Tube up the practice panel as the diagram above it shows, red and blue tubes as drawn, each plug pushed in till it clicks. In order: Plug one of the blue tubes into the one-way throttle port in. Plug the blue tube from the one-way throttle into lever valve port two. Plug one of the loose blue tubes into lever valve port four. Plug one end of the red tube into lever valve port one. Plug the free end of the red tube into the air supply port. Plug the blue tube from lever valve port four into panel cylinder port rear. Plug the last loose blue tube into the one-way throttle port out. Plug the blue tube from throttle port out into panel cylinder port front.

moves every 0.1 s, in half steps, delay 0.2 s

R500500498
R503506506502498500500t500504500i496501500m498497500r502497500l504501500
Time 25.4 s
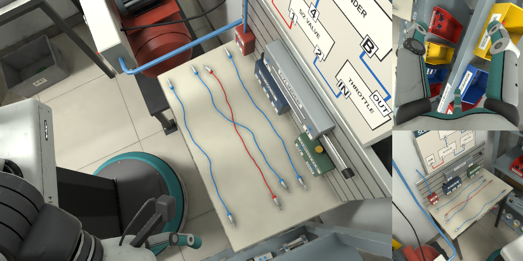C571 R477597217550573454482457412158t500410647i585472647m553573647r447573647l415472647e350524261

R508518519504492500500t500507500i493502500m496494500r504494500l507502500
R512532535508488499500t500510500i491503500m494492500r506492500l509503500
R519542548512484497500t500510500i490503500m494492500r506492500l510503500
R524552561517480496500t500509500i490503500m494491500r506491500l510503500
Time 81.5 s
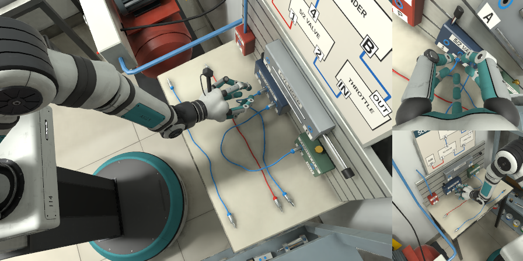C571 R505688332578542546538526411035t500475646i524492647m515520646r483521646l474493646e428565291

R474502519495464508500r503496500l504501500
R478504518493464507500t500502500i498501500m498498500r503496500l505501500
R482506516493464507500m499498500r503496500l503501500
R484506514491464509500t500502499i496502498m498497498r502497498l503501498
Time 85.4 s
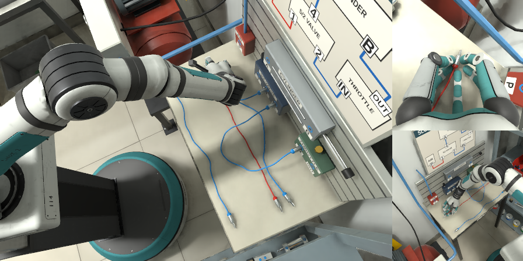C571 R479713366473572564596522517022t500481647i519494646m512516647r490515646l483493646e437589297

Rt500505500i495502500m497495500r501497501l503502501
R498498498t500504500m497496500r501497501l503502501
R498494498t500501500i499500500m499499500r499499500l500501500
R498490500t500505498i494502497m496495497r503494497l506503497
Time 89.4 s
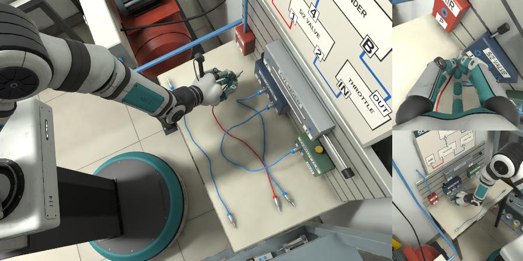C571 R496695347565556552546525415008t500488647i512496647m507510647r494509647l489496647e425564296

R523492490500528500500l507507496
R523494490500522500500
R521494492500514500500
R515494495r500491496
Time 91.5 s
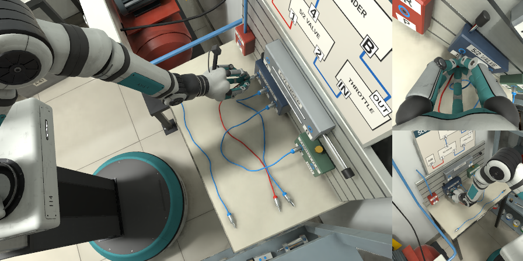C571 R506694346576556532521526406007t500488647i512496647m507510647r494509646l489497646e423566302

R504498500
hold
hold
R510496503
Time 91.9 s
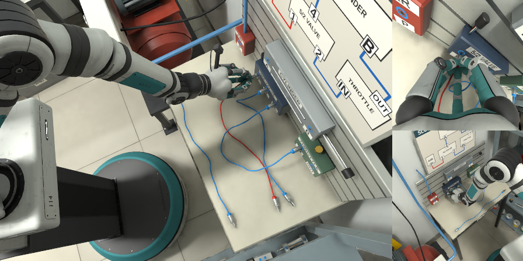C571 R507694346576556532521526406008t500488647i512496647m507510647r493509646l489497646e423566302

R516496506500502500500
R519496508
R519496508
R523494508r501490496l508507495
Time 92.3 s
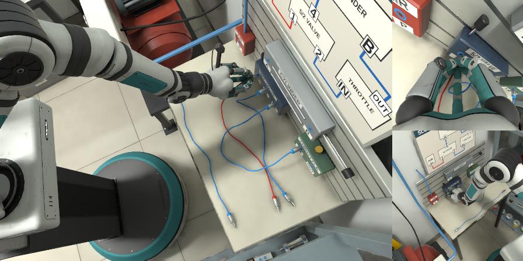C571 R508694347576557532520525405008t500488647i512496647m507510647r493509646l489497647e424567302

R525494509
R521496508
R523494508
Rr502490496
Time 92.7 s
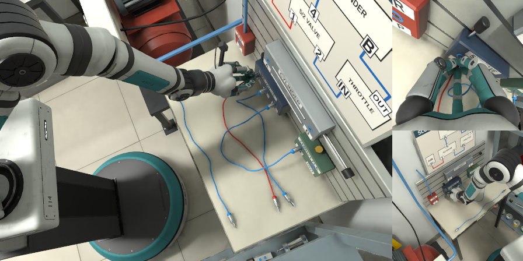C571 R510694348576558531520525405008t500488647i512496647m507510647r493509647l489497647e424568302

hold
R514494505l509507495
R504494500
R496496498
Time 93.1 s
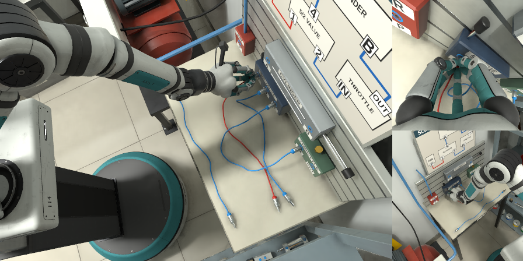C571 R510694348575558531520525405008t500488647i512496647m507510647r492509647l488497647e424568302

R492496495r503489495l510506495
R492496495
Rl509507495
hold
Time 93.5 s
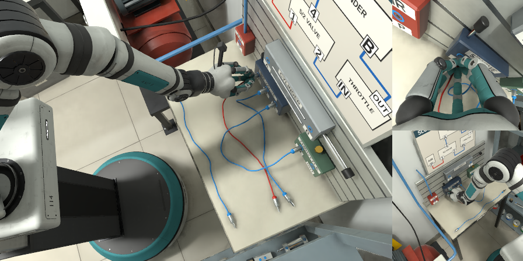C571 R509694347576557531520525405007t500488647i512496647m507510647r494509647l490496647e424567302

Rr501490495
Rt500500499i500500499m499500499r500491495l507506494
R500498498t500496499i503499499m502503499r498494495l503505494
Rt500493499i506498499m503505499r495498495l498504494
Rt500490500i509497500m505508500r492502496l493502496
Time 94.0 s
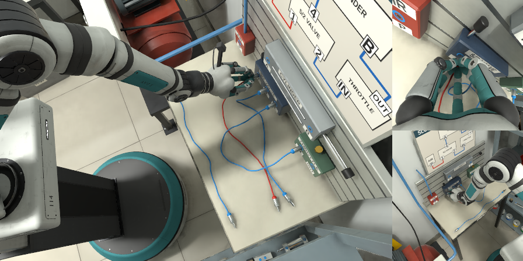C571 R509694347576556531520525405007t500488647i512496647m508510647r494509647l490497647e424567302

R496496498t500490500i510497500m506509500r490506497l489501497
R487492493r489506498l489500498
R477484490m503504500r491506500l490500500
R467470485r494506501l492498501
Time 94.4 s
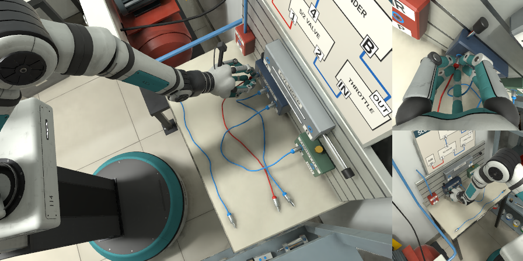C571 R509694347577556531520525405023t500478647i519494646m512516646r489512643l484496643e424567302

R464460480500502500500r501504504l497497504
R473466467500510500500r504503504l500496504
R489478455500520500500
R500484442500528500500l502499501
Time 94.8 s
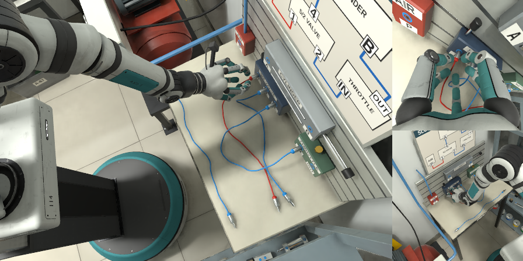C571 R503689344577556531520525405035t500475646i523493646m515520646r481519644l474495643e420561300

R503482434500534498500t500501500i499500500m499499500l500499500
R501482428500538498500r501499500l501500500
R503482428500540500500t500504499i494502498m496495498r504495498l505502498
R506484426500540502500t500501500i499500500m500499500r501499500l501500500
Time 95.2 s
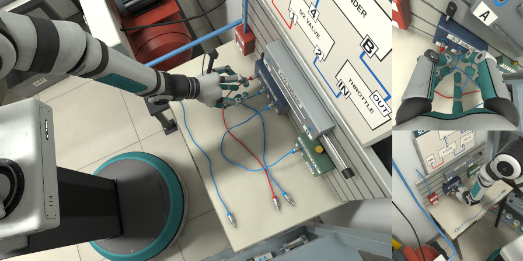C571 R503685333581556516502526403034t500475646i523493646m515520646r485521647l476492646e417556299

R508484426500540502500t500502500i498501500m499498500r502498500l503501500
R509484427500542502500t500502499i497501499m498497499r502497499l503501499
R510486425500542504500t500500501i500500501m500500501r500500501l500500501
R510488425501540508500t500501501i499500501m499499501r500499501l502501501
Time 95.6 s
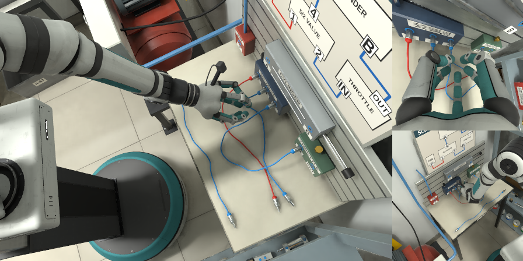C571 R504682317582557493474526407029t500477646i521493646m513518646r487518646l478493646e416554297

R512490425503538508500t500503499i496501498m498497498r502496498l504501498
R514494425503538508500t500501500i499500500m499500500r500499500l501500500
R515498427503538508500
R515506429505540511500i502499501m501502501l499500501
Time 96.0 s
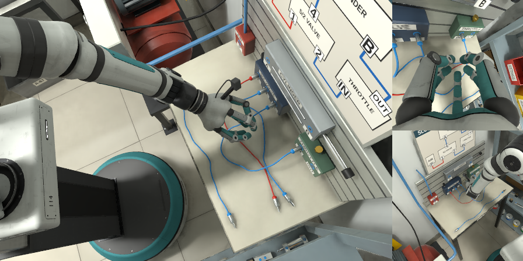C571 R506679300574561471447525419025t500479647i519494646m512516646r488517647l480494646e417552293

R517514431507538509500
R521522436505538507500
R522530440505538507500
R526540446506540505500
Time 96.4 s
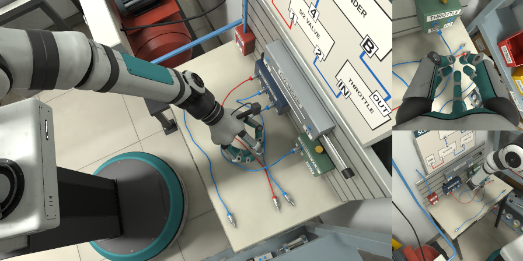C571 R510681285559567454425523438025t500479647i519493646m512517646r488516647l480494646e421555289

R527548450504538502500
R528556459504536502500
R528558467502534502500
R525552476502528500500
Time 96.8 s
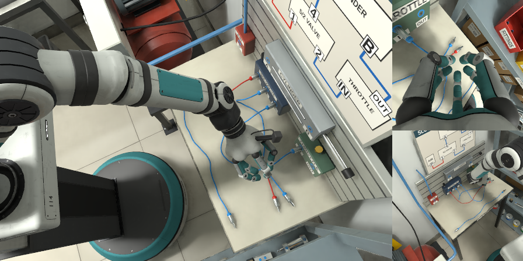C571 R515690273541571442410522463025t500479647i519493646m512517646r488516647l481494646e431565287

R518544482500520500500
R511530487500512498500
R507518493500508498500
hold
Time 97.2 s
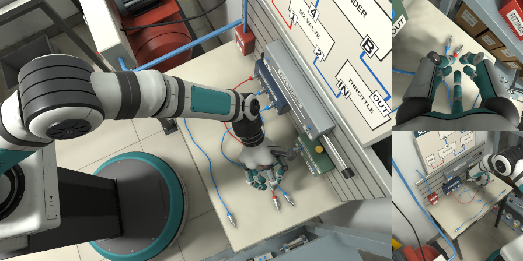C571 R520702268527572436404521483025t500479647i519493646m512517646r488516647l481494646e439580286

hold
hold
hold
hold
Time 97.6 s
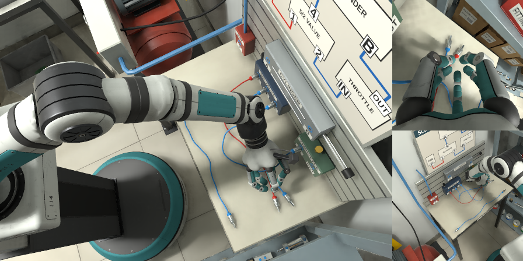C571 R521704267525572435403522487025t500479647i519493646m512517646r488516647l481494646e440584286

R506508481500498500500
R512516465
R512524457
R512524463
R509524475
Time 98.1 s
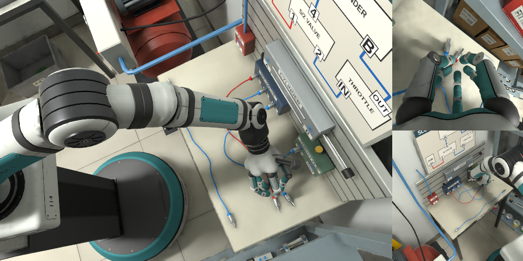C571 R523707263525572435403522486025t500479647i519493646m512517646r488516647l481494646e441585284

R504522484l500500501
R501516492
R498510496t500502500i499501500m500499500r501499500
R498506498t500505500i496502500m498496500r503496500l503501500
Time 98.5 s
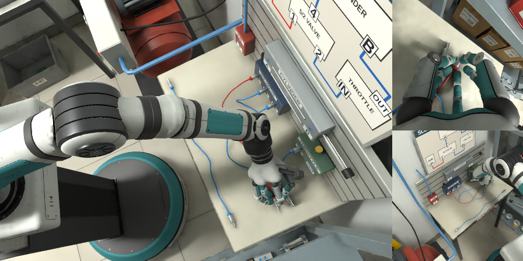C571 R525712258525572435403522486025t500479647i519493646m512517646r488516647l481494646e443590281

R498508496t500505500i493503500m496493500l504502500
Rt500505500i496501500m497496500r503496500l504502500
Rt500505500i495501500m497496500r502496500l503503501
R496500496t500505500i496501500m497497500r502496500l503503501
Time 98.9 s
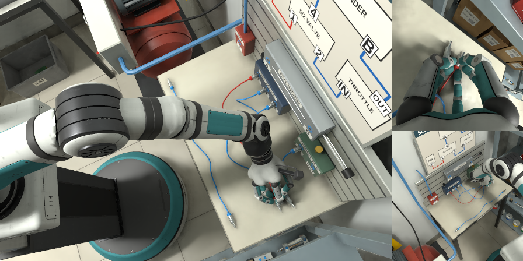C571 R525713258526572435403522486016t500484647i515495647m510513647r491513646l486494646e444591281

R496494498t500505497i492503496m495493496r504494496l506504496
R498490498t500506496i491503495m494492495r505492495l507504495
R498484498t500506497i492503496r505492495l508504495
R498474498m496494497
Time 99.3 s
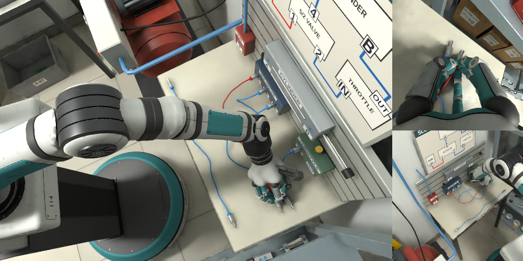C571 R525713258526572435403522486008t500488646i511496646m507509646r493511646l489495646e444591281

R498464500t500499501i501500501m501501501r498501501l497500501
R498458500t500501499i498501499m499499499r501497499l501502499
R498456498t500505497i493502496m496494496r504493496l507503496
R498466498t500502499i498501499m499498499r502497498l502502499
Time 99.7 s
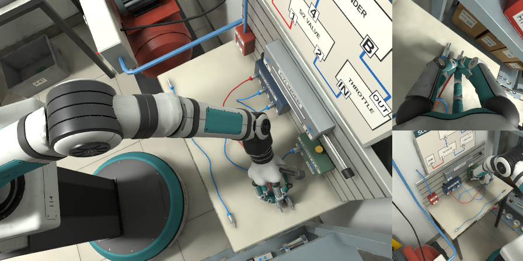C571 R525707258526572435403522486008t500488647i511496646m506509646r493511647l488495646e443587281

R498478498t500505498i493502497m496494497r504493496l506503497
Ri494502497
Ri493502496l506503496
Rr504493496l506503496
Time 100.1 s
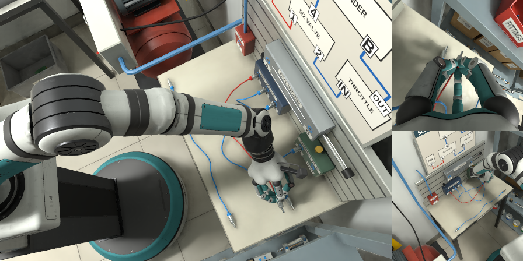C571 R525701258526572435403522486007t500489646i510497646m506509646r493511646l489495646e441582281

Rt500500501i501500501m501501501r500498501l500501501
Rr501498500
Rl501502501
Rt500501499
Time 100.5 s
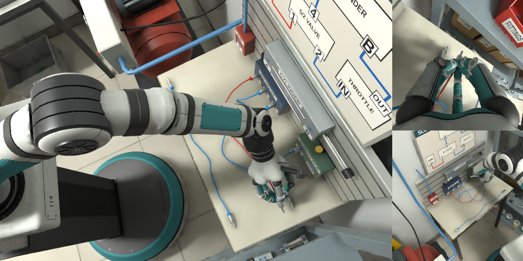C571 R525701258526572435403522486008t500488647i511496647m506509647r492511648l488495647e441582281

Rr502496498l502503499
Rl502503499
R496496498500498500500l503503498
R481492504500492500500r502495497
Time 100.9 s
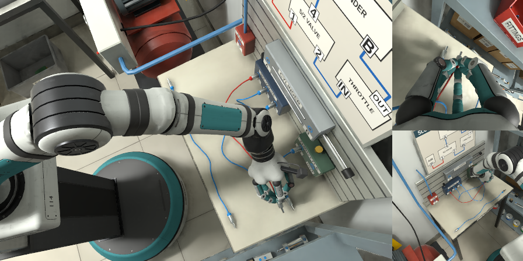C571 R525701258526572435403522486009t500488647i512496647m507510647r493511648l488496648e441582281

R461486510500486500500r502494497
R438480520500478500500
R421476524498474500500r502494497l503503498
R410476531498470498500r502493497
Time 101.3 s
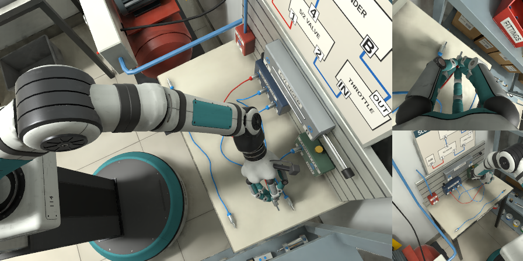C571 R520699260530571437405522478009t500488647i512496647m507510647r493511648l489496647e439577281

R406478537496470498500
R405482543494470497500r503493496
R407486549494470495500r503493496l503504497
R410490555494470495500r503492496
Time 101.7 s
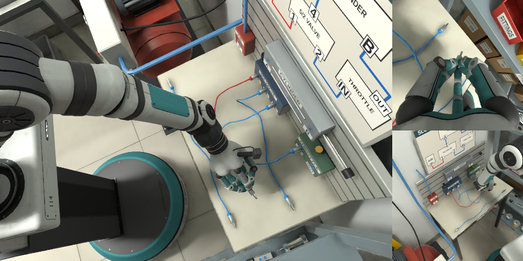C571 R501695267545569444412522457009t500488647i512496647m507510647r493510648l489495647e429562285

R416492560495470493500
R421496564495472493500l503505498
R426498571495470493500r503492496
R438500580495468491500
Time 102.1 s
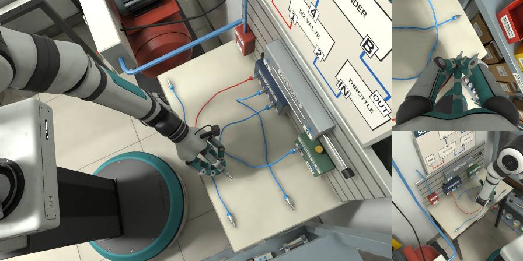C571 R483693280560565453426524438008t500488647i512496647m507510647r493510647l489495647e420555293

R447502585495468491500r503492495l504506497
R459506590497468494500
R468506593498466496500
R482504597498464496500l504507497
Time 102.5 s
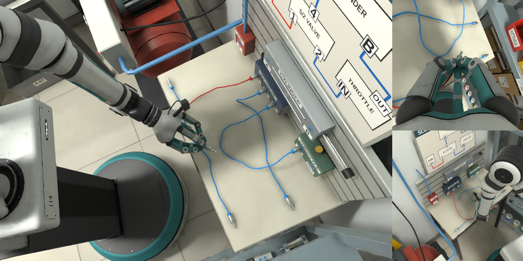C571 R470693299573559466444525421008t500488647i512496647m507510647r493510647l489495647e411555305

R492504598500464496500
R504504599500464498500
R514502598500464500500
R523500595502464502500r503491495
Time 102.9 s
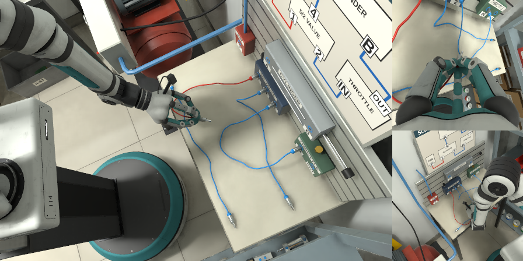C571 R467694321581557486467525409008t500488647i512496647m507510647r493510647l489496647e405558314

R528498595502466504500l504507497
R537496594501466506500
R541496591499466506500l504508497
R547494587499468506500
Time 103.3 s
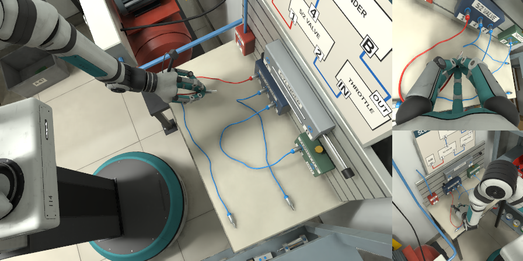C571 R472695343581558506490525404008t500488647i512496647m507510647r493510647l489496647e404560317

R550494585499470506500
R550492579502474504500r503490495
R547494569502480504500
R541494554500486504500
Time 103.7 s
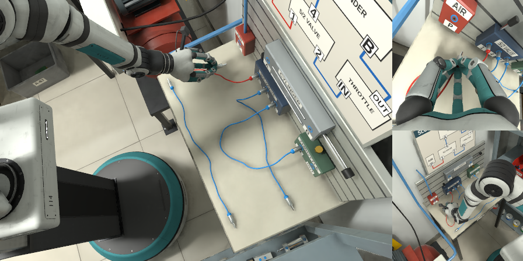C571 R482695363575561523511523403008t500488647i512496647m507510647r493510647l489496647e407562316

R530494539500490502500
R518494524r503490494
R509496513l504508496
Rr503489494
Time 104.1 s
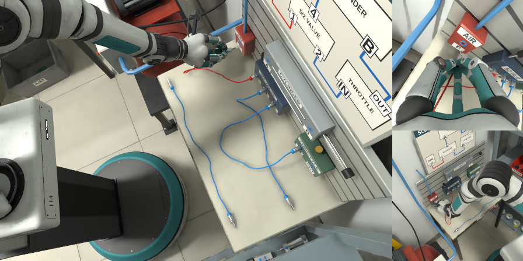C571 R490694374572563530519524405008t500488647i512496647m507510647r493510647l489496647e410566316

hold
hold
hold
hold
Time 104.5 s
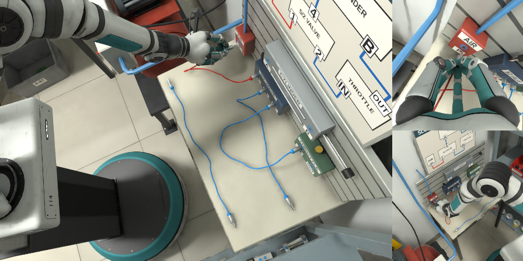C571 R490694375572563530520524405008t500488647i512496647m507510647r493510647l490496647e411567317

Rl504509496
R500496500
R504494502r503489494
R506492505
R506494503
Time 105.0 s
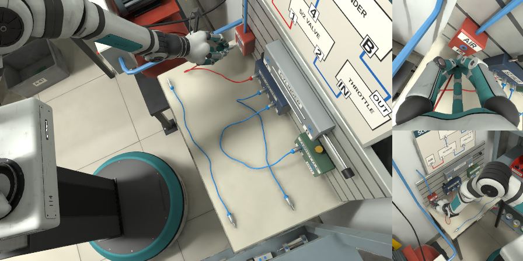C571 R491694376572563530520524405008t500488647i512496647m507510647r493510647l490496647e411567317

R504496500l503509496
R504496498
R504496500r503488494
R506498501
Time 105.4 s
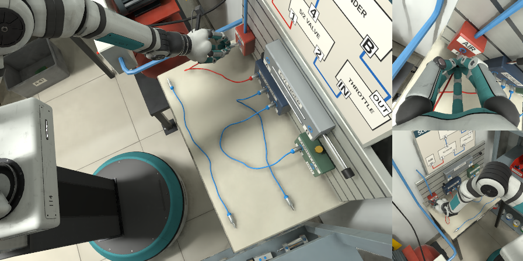C571 R492693377572563530520524405008t500488647i512496647m507510647r493509647l489496646e411567317

R506498501
R508496501l504510497
R508496501
R506496501
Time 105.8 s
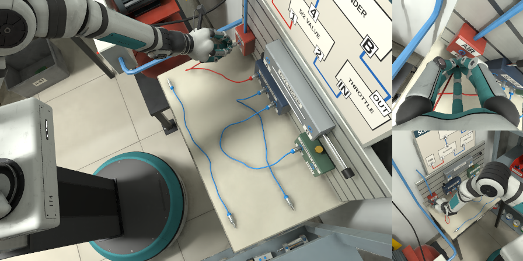C571 R493693377572563530520524405008t500488647i512496647m507510647r493509647l489496646e412568317

Rr504488493
hold
Rr505488493l505510496
hold
R508498501500498498500
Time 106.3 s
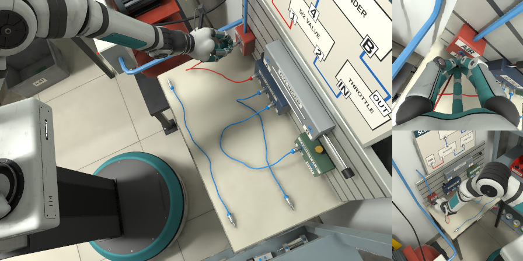C571 R494693377571563530519524405008t500488647i512496647m507510647r493509647l489496647e412568317

R514498503502496498500
R518498504
R521496506i499500499l505510495
R523494508r505487492
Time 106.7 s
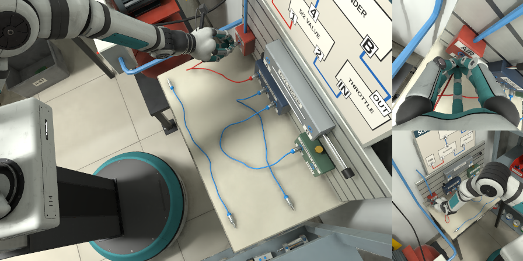C571 R495693378571563531521524405008t500488647i512496647m507510647r493510647l489497647e413569317

R523494508
R523494508r506486492
R525494509l507509495
Rr508485492
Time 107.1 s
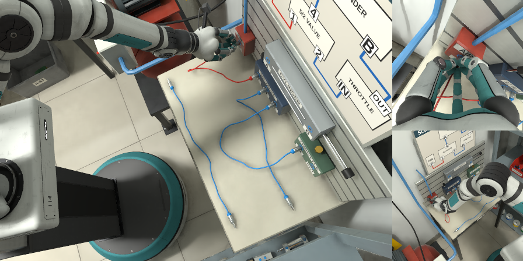C571 R497694379570564532521524405009t500488647i512496647m507510647r491510647l488497647e414570316

Rr509485491l508509494
R516496506l509509495
R506496501l510509494
R498496498r510485490
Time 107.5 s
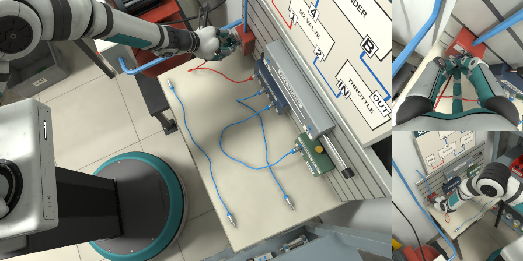C571 R497693379570564531521524405009t500488647i512496647m507510647r491510648l487497647e414570316

R492494495
R492494495r509485490l509509494
hold
hold
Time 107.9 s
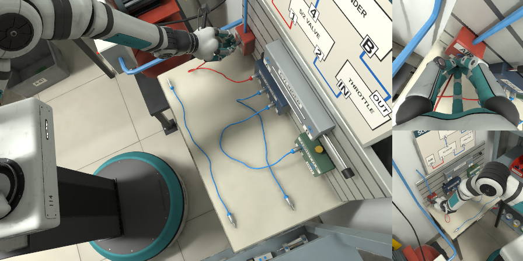C571 R496694378571563532521524405008t500488647i512496647m507510647r493509647l490496647e413569316

Rl507510494
Rt500500499i500500499m500500499r506487490l506509494
R498496498t500496499i504499499m502503499r503490491l501508494
R500496500t500493500i507498500m504506500r500494492l497507495
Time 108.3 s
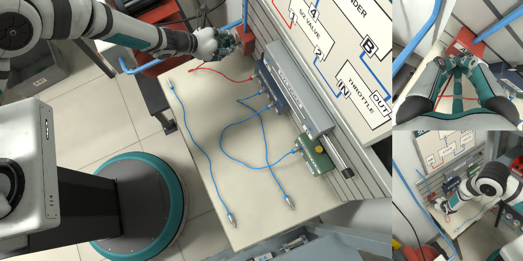C571 R496693378571562532521524405007t500488647i512496647m508510647r494509647l490496647e413569316

Rt500490500i509497500m505508500r497499493l491505495
R496494498t500490500i509497500m505508500r495502494l488504496
R487490493i507498500m504506500r495503496l488503498
R479486488t500497500r494508503l489500501
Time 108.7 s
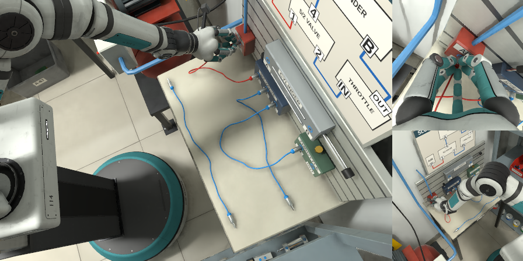C571 R497693379571562532521524405017t500481647i517495646m511514647r493510643l487496644e413569316

R469474485r495509507l495495504
R464462480l499494504
R478468464500508498500r499505504l502494504
R498482443500516498500
